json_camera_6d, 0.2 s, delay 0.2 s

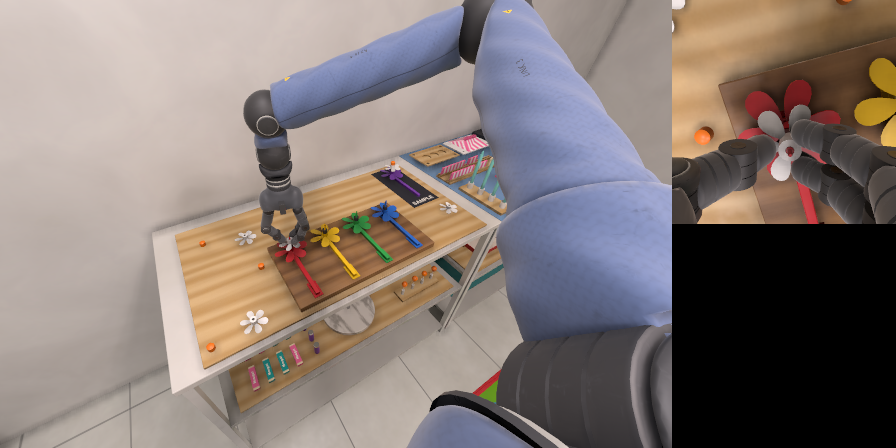R -140 36 806, 1 75 66, 98 -15 16, 11, tips 0 -18 177, 15 15 178, -15 17 178. Base. Head -28 41. Camera 659, 0 -75 -66
{"arm": {"position": [-0.140, 0.036, 0.806], "rotation": [-0.215, -0.646, 0.732, 0.977, -0.146, 0.157], "gripper": 0.011, "thumb": [0.000, -0.018, 0.177], "index": [0.015, 0.015, 0.178], "middle": [-0.015, 0.017, 0.178]}, "base": [0.000, 0.000, 0.000], "head": [-0.484, 0.718]}

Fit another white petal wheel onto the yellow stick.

{"arm": {"position": [-0.140, 0.027, 0.798], "rotation": [-0.227, -0.643, 0.731, 0.974, -0.153, 0.168], "gripper": 0.016, "thumb": [0.000, -0.021, 0.177], "index": [0.015, 0.020, 0.178], "middle": [-0.015, 0.020, 0.178]}, "base": [0.000, 0.000, 0.000], "head": [-0.483, 0.718]}
